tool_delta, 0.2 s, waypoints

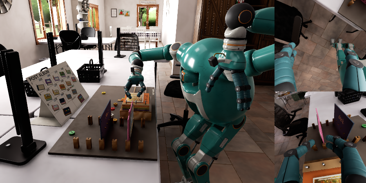R -11 364 914, -7 49 -87, -97 15 16, 29, tips 0 -24 146, 12 23 147, -12 23 146. L 282 222 555, 0 100 0, -35 0 94, 126, tips 0 75 145, 12 -74 147, -12 -74 147. Base. Camera 1275, 0 35 94, 100 -1 0

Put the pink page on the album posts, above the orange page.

R501502513502512485501t500500500i500500500m500500500 L500500500 B500500500
